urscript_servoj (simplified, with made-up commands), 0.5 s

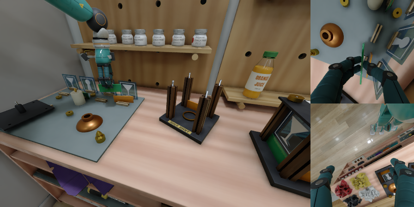R joints 112 108 -75 133 121 -98 -39, 270 -326 386, 0 0 -100, 0 100 0, 126, tips 0 -75 146, 12 74 147, -12 74 147. L joints 76 97 -98 89 -70 61 48, 365 548 117, -6 -5 -100, 68 73 -8, 0, tips 0 8 145, 12 -8 147, -12 -8 146. Torso joints 480. Base. Head 45 32. Camera 172 63 317, 60 60 -53, 71 -71 0
right: servoj([1.9520, 1.8882, -1.3096, 2.3208, 2.1202, -1.7023, -0.6826])
right: rq_move(0)
right: set_thumb([0.000, -0.075, 0.146])
right: set_index([0.012, 0.074, 0.147])
right: set_middle([-0.012, 0.074, 0.147])
left: servoj([1.3258, 1.6948, -1.7081, 1.5534, -1.2300, 1.0614, 0.8401])
left: rq_move(255)
left: set_thumb([0.000, 0.008, 0.145])
left: set_index([0.012, -0.008, 0.147])
left: set_middle([-0.012, -0.008, 0.146])
set_torso([0.480])
set_base([0.000, 0.000, 0.0000])
set_head([0.7848, 0.5586])

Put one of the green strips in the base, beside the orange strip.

right: servoj([1.9491, 1.8874, -1.3120, 2.3201, 2.1184, -1.7001, -0.6843])
left: servoj([1.5217, 1.5732, -1.6753, 1.6246, -1.2689, 1.1988, 1.3937])
left: set_thumb([0.000, -0.007, 0.138])
left: set_index([0.012, 0.004, 0.141])
left: set_middle([-0.012, 0.004, 0.141])
set_head([0.7827, 0.5592])
